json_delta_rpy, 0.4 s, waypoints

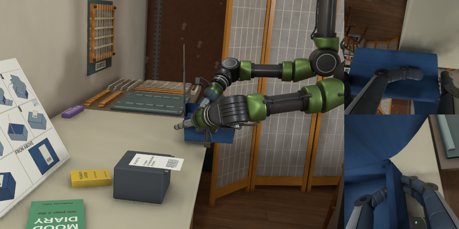R 494 -125 830, 55 17 -82, 5 -98 -17, 3, tips 0 -14 140, 12 5 145, -12 8 146. L 438 90 846, 5 -86 -50, 100 7 -1, 113, tips 0 90 138, 12 24 114, -12 -105 126. Base. Camera 377 1386 1209, 13 -96 -24, -99 -14 6

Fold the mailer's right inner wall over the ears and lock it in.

{"right": {"position": {"x": -0.2, "y": 0.6, "z": 0.5}, "rotation": {"roll": 0.5, "pitch": 0.2, "yaw": -0.2}, "grip": 0.00, "thumb": {"thumb_x": 0.0, "thumb_y": 21.0, "thumb_z": -13.0}, "index": {"index_x": 0.0, "index_y": -17.4, "index_z": -8.5}, "middle": {"middle_x": 0.0, "middle_y": -23.6, "middle_z": -12.9}}, "left": {"position": {"x": 0.1, "y": -0.7, "z": -0.5}, "rotation": {"roll": 0.2, "pitch": -0.2, "yaw": 0.9}, "grip": 0.91, "thumb": {"thumb_x": 0.0, "thumb_y": -0.1, "thumb_z": 0.1}, "index": {"index_x": 0.0, "index_y": -5.7, "index_z": 1.4}, "middle": {"middle_x": 0.0, "middle_y": 3.3, "middle_z": 2.4}}}
